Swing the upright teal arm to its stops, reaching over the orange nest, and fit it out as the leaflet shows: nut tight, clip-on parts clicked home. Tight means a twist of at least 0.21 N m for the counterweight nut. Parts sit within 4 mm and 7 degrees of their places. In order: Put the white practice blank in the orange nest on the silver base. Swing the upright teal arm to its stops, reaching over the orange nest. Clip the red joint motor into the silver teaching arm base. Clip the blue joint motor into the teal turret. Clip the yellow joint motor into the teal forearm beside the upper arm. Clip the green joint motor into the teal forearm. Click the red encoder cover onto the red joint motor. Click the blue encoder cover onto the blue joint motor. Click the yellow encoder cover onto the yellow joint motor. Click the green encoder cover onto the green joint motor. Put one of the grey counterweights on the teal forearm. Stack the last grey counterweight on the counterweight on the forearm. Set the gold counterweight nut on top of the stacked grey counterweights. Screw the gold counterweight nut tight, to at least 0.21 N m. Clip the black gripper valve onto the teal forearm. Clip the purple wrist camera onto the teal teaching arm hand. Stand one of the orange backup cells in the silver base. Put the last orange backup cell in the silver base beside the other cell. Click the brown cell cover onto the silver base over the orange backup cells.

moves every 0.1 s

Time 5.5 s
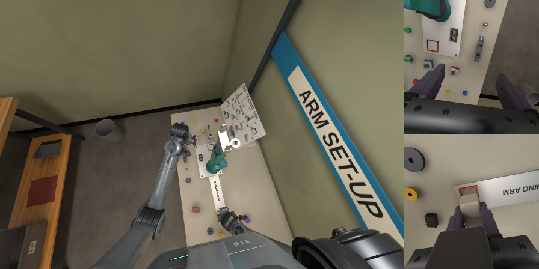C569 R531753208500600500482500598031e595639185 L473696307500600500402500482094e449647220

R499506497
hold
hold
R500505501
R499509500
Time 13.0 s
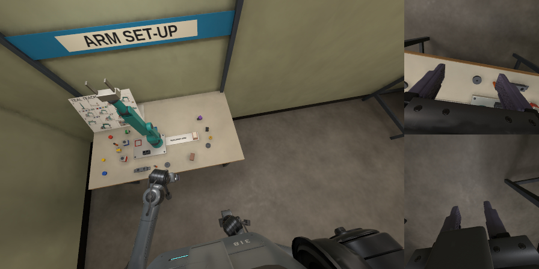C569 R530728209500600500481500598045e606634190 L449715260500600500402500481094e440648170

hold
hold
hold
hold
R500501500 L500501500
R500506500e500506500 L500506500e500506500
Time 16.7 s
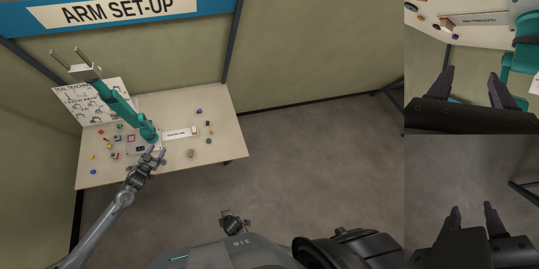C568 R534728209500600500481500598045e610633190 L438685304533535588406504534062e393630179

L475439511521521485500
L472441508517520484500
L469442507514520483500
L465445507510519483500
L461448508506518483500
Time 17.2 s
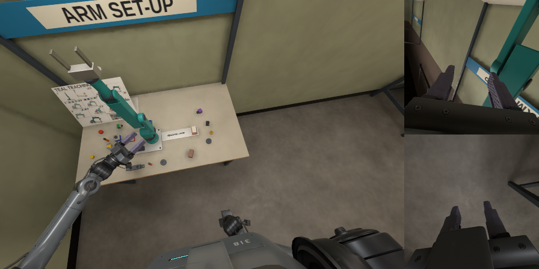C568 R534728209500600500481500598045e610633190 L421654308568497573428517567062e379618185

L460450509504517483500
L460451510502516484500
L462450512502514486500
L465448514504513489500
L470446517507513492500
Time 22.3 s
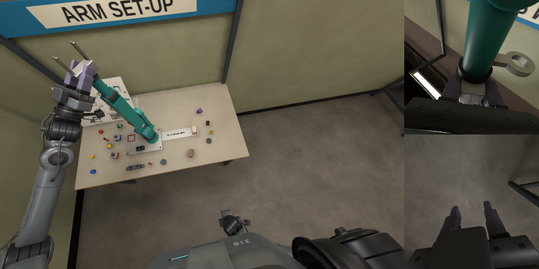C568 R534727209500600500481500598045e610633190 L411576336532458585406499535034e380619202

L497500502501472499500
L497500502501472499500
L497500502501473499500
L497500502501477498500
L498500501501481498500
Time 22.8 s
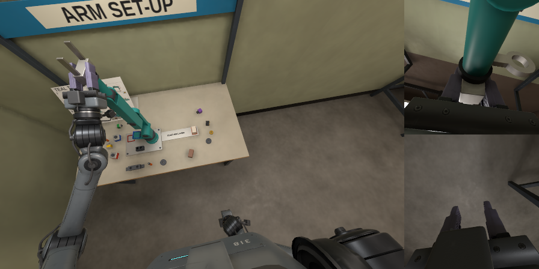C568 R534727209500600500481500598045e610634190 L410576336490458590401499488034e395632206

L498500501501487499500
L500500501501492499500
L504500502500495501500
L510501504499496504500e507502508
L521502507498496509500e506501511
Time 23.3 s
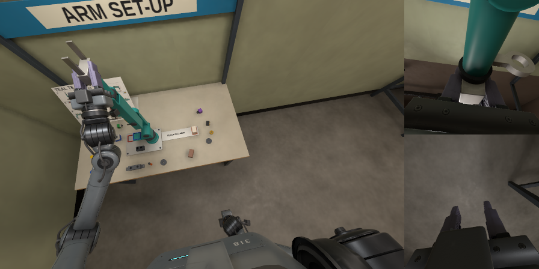C568 R534727209500600500481500598045e610633190 L412576337482458589402496479034e400635210

L531503509497497514500
L543507512496498519500
L552511514495500523500
L556516514494501525500
L556520514495500526500
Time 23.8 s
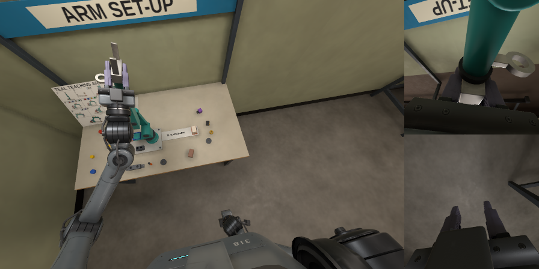C568 R534727209500600500481500598045e610633190 L436581342499462593411458482034e401635216

L556523514495500527500
L555527514495500527500
L552529514495501527500
L550532513495501527500e509497518
L548535513495501527500
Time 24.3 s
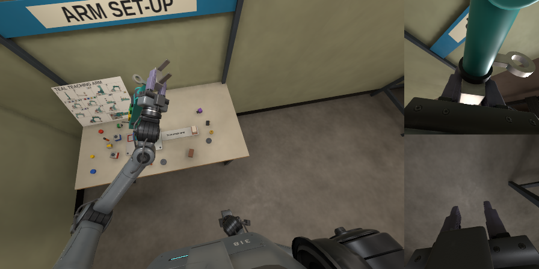C568 R534727209500600500481500598045e610633190 L464598347515476596443419488034e407635224

L545538512495501528500
L541541512494501528500
L538543511494501529500
L534546510494501529500
L531548510494501529500
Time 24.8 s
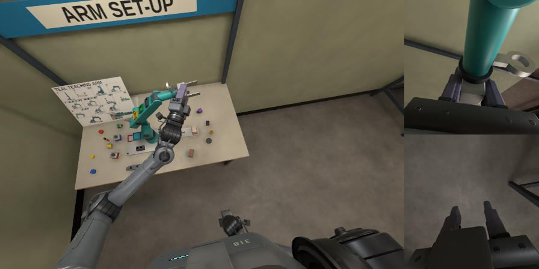C568 R534728209500600500481500598045e610633190 L484622351522495597490400498034e415636231

L528552509493501529500
L525553509493501529500
L520554508493501530500
L515554507493501530500
L510553506493500530500
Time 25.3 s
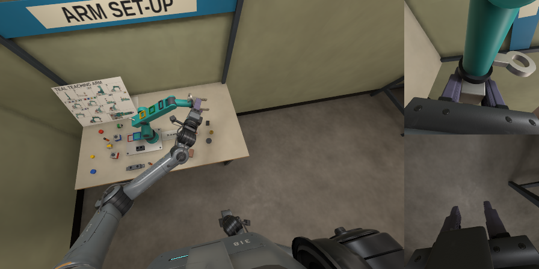C568 R534728209500600500481500598045e610634190 L495652353519517597541409508034e424636237

L506552505493500529500
L501550504493500529500e515495515
L498548503493500529500
L494545503493500529500
L492543502493500528500
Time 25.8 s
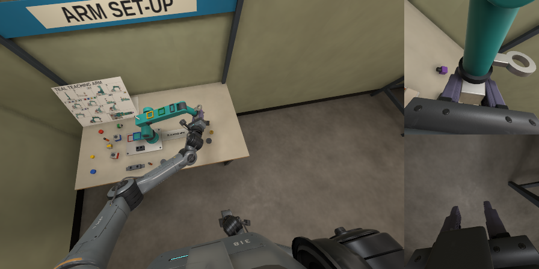C568 R534727209500600500481500598045e610633190 L495679353505534594581443516034e433634243

L489540501493500527500
L487535501494500525500
L486530501494500522500
L486525501495500519500
L487520501496499517500
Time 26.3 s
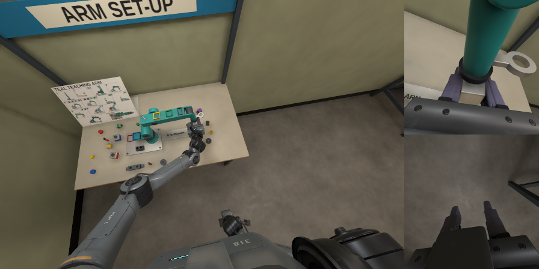C568 R534727209500600500481500598045e610634190 L489697352490541591597483519034e443634246

L487515501496499514500
L489511501497499511500
L491509502497499509500
L493506502498499506500
L494505502498499505500
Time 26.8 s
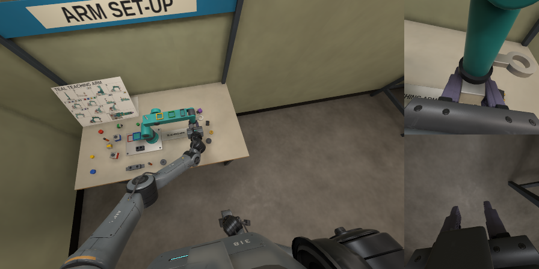C568 R534727209500600500481500598045e610633190 L485703351482542589598500519034e447633247

hold
hold
L497503502499500501500
L498501502499500500528
hold
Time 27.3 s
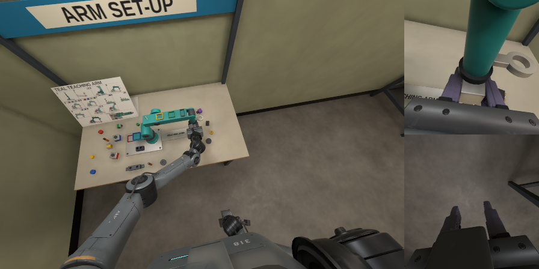C568 R534727209500600500481500598045e610634190 L485703351482542589598500519034e446633246

hold
hold
hold
hold
L501500500
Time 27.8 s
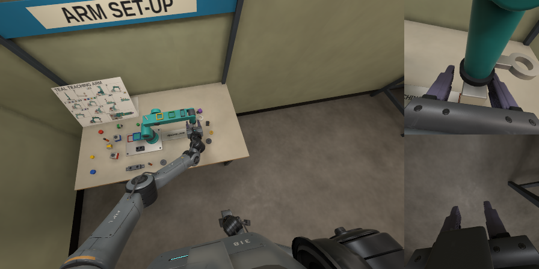C568 R534727209500600500481500598045e610634190 L485703352482542589598501519062e446633247

hold
R500499500 L500499499
R500491500 L501496492
R500481500 L503492482
R499469500 L506486468499499499500
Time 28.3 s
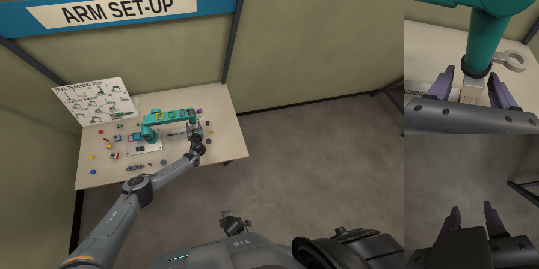C568 R534721209500600500481500598045e611633192 L486700346482543589598501520062e443634246

R499463501 L506482455498498497500
R500471500 L496485446492496491500
R501483499e493510528 L484490442485493485500
R500492499e493507515 L476492441481489481500
Re496503506 L474493442478487480500
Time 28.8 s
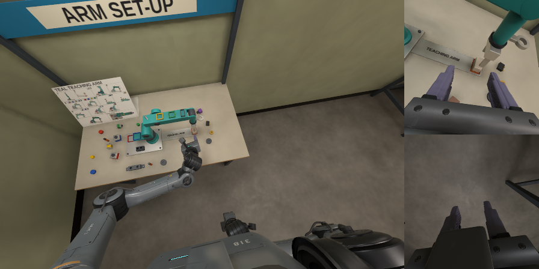C568 R534710209500600500481500598045e611638207 L480693315485567573592483534062e420636234

L475494446478486481500
L476495450479484483500
L475495448478483485500
L473494444476481486500
L470494441475480487500
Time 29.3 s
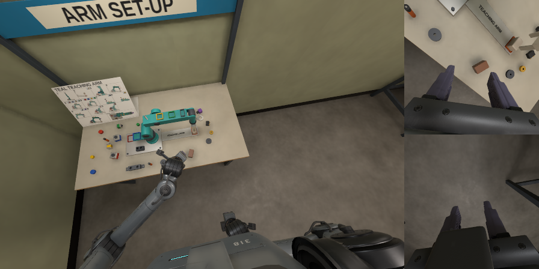C568 R534710209500600500481500598045e611638207 L466689286493594534569480569062e418646198

R500500500 L470493441476480489500
L474493446479482493500
L478494455483486496500
L483495467488490497500
L490497479493494498500
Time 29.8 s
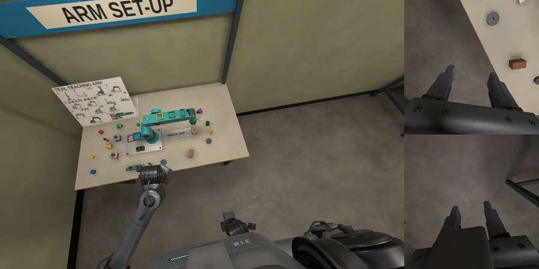C568 R534710209500600500481500598045e611638208 L454686261500600503547498588062e426647178

L495499490496497500500
L498500496
hold
hold
hold
B503500502
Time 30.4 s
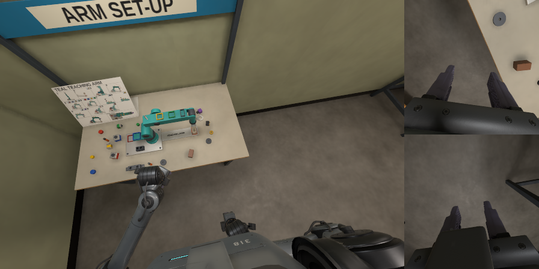C568 R534710209500600500481500598045e611638208 L453686259500600500545500589062e425646177

B511501506
B521502512
B531503519
B540504524
B548505529
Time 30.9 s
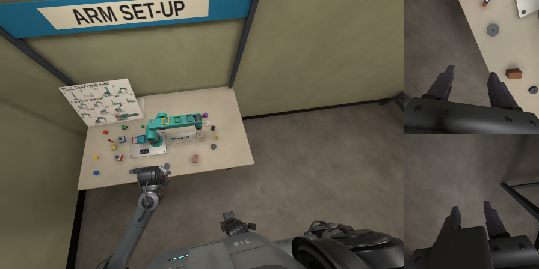C569 R533710211500600500480500598045e610638211 L451685261500600500545500589062e424646178

B555506533
B560506536
B564507538
L500500501 B566507539
B566507539
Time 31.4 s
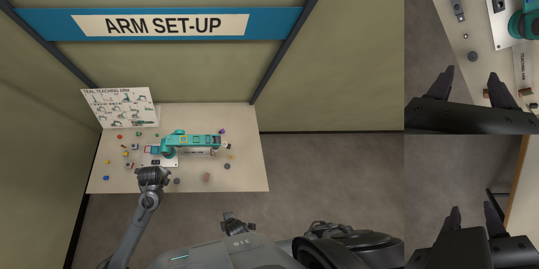C568 R533709215500600500479500598045e609637215 L451685264500600500544500590062e424646181

B564507538
B561507536
B556506534
B550506530
B543505526
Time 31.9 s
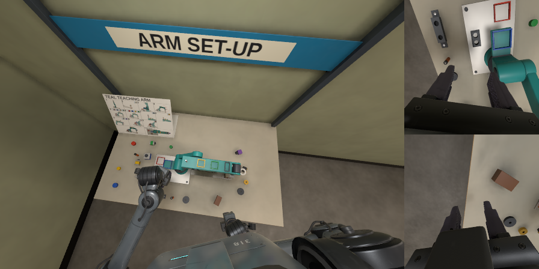C569 R532713212500600500480500598045e608641210 L450689261500600500545500590062e423650178

B534503520
B524502515
B514501509
hold
hold
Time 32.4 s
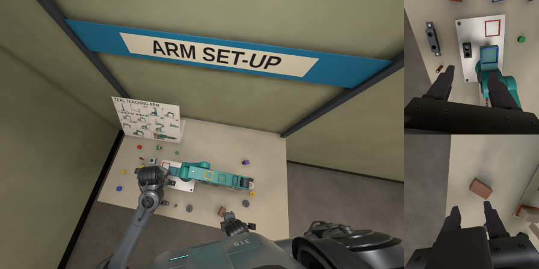C568 R534711211500600500481500598045e611639209 L453687262500600500546500589062e425648179

hold
hold
hold
hold
hold
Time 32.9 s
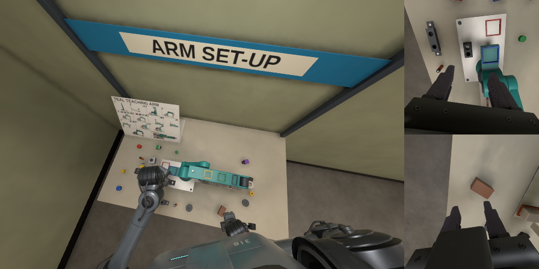C568 R534711211500600500481500598045e610639209 L453687262500600500546500589062e425647179

L492505500
L482511501
L467519501500499500500
L455526502500498500500
L448531502500498500500
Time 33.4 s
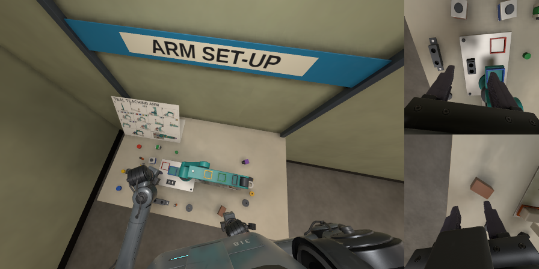C568 R534711211500600500481500598045e611639209 L436696262500600500544500590062e433648175

L445533502500498501500
L445535501500498501500
L448537501500498501500e536505521
L459536501501498501500
L471533500501498500500
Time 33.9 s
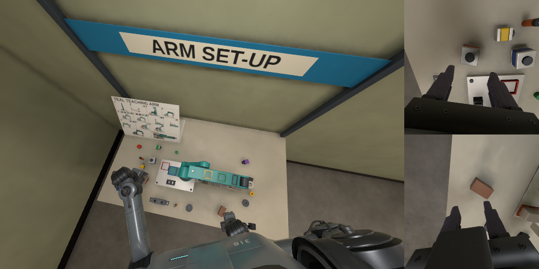C568 R534711211500600500481500598045e610639209 L410716263501600500541500591062e452651183

L483525501
L492516502
L498508501
hold
hold
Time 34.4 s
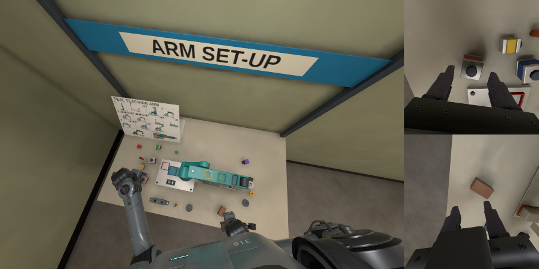C568 R534711211500600500481500598045e610639209 L407722263501600500540500592062e454651187

hold
L500506500
L500512500
L500518500e497500501
L500521501500500501500
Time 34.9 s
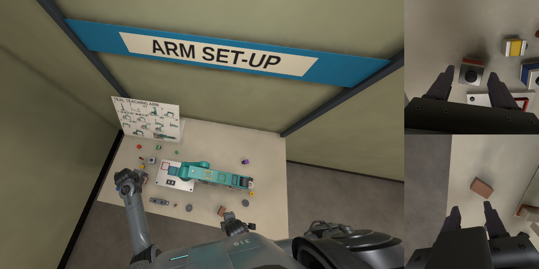C568 R534711211500600500481500598045e610639209 L407728263500600500540500592062e453651188

L499516499
L500510500
hold
hold
L500500500500500500467
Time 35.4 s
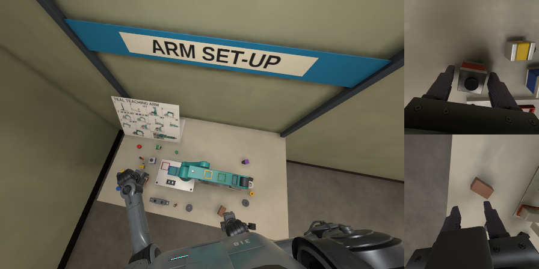C568 R534711211500600500481500598045e611639209 L407732263500600500540500592062e452651189

L500500500
hold
hold
hold
hold
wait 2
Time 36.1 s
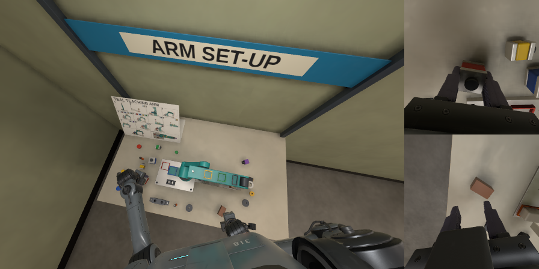C568 R534711211500600500481500598045e610639209 L407732263500600500540500592041e452651189

L500492500
L502483501500499500500
L509472507500497500500
L519465514500495500500
L531473523500493500500
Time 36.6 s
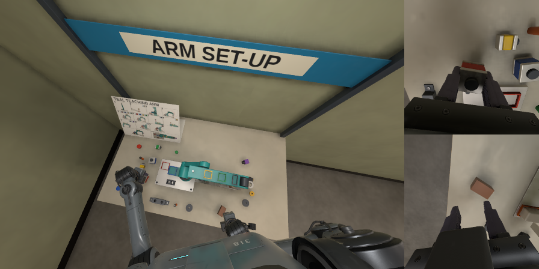C568 R534711211500600500481500598045e610639209 L412721266499600500536500593041e452651186

L541486529500492500500
L545495532500492500500
L544501531500492499500
L537505527500493499500
L530508521501495500500
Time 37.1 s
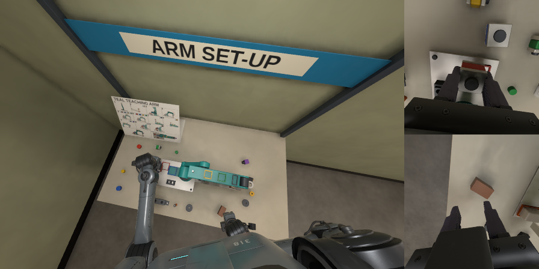C568 R534711211500600500481500598045e610639209 L434719282500600500522500598041e447652194

L518510512
L507510505500499499500
L502506502
L500501501
hold
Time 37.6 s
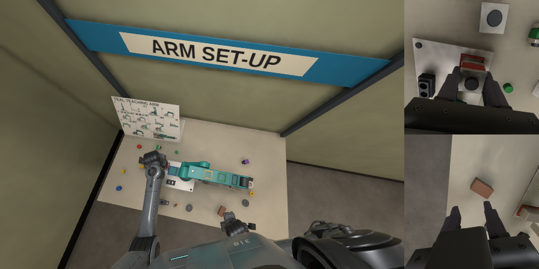C568 R534711211500600500481500598045e610639209 L439723285500600500519500598041e449652197

hold
hold
hold
L500504500
L500508499
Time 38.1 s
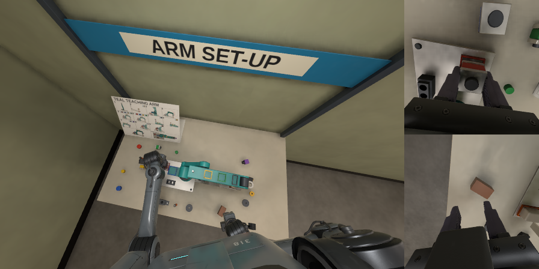C568 R534711211500600500481500598045e610639209 L439725285500600500519500598041e449652197

L500507499
L500506500
L500506501
L500506501
L500504500e504500502
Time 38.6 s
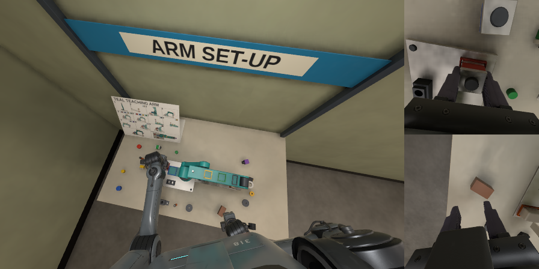C568 R534711211500600500481500598045e610639209 L439729285500600500519500598041e450652198

L499503500
L500504500
L499506500500500501500
L500508500
L499510500
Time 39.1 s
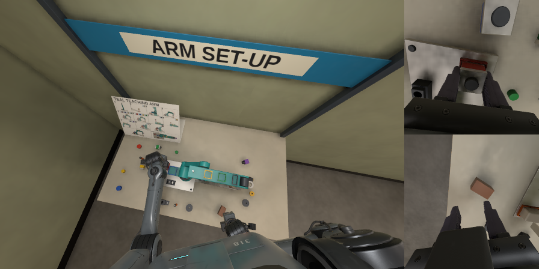C568 R534711211500600500481500598045e610639209 L439729285500600500519500598041e451652199

L499510500
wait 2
L500506500
L500503500
L500501500
L500500501
L500499501
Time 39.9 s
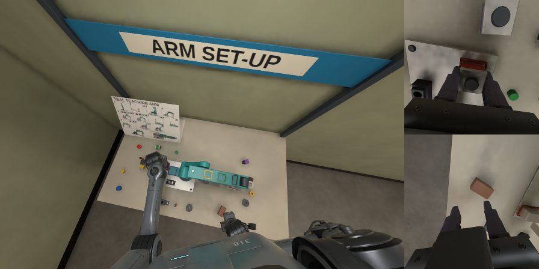C568 R534711211500600500481500598045e610639209 L439729285500600500519500598041e450652199

L500498501
hold
hold
hold
L500498501500500500513
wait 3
L499499500
hold
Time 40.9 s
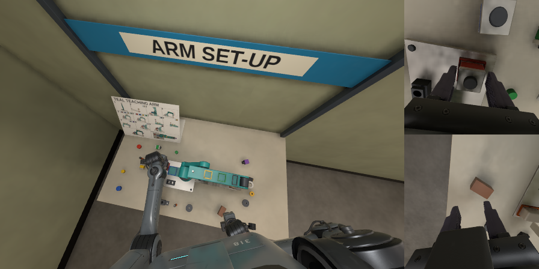C568 R534711211500600500481500598045e610639209 L439729285500600500519500598054e450652199

L500496499
L501487500
L496476501500499500509
L488464504500498500500
L475466510500496500500
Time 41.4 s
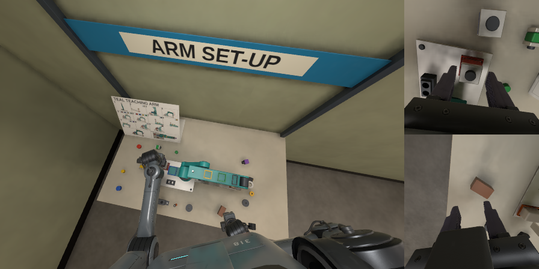C568 R534711211500600500481500598045e610639209 L437718286500600500518500598054e447652197

L458482517500494500500
L454501519500494500500
L463515515500495500500
L478520509500496500500
L491518503
